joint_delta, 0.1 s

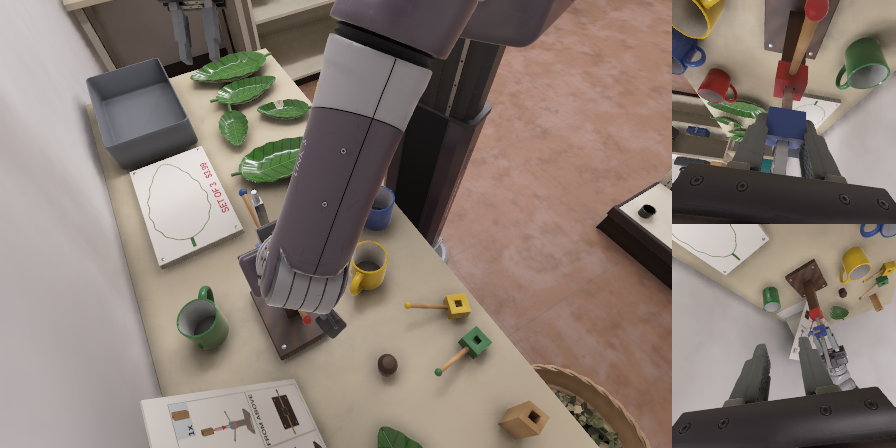R joints 34 29 24 133 -73 -46 -7, 367 -206 368, 50 50 -71, -70 72 1, 35. L joints 3 78 0 68 -139 -58 37, 511 87 238, -21 -57 -79, 94 -35 0, 37. Torso joints 987. Base. Camera 644 333 694, -42 -38 -82, -65 76 -2

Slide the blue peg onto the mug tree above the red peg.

R501500500500499500500500 L499543501463505509494490 B500500500
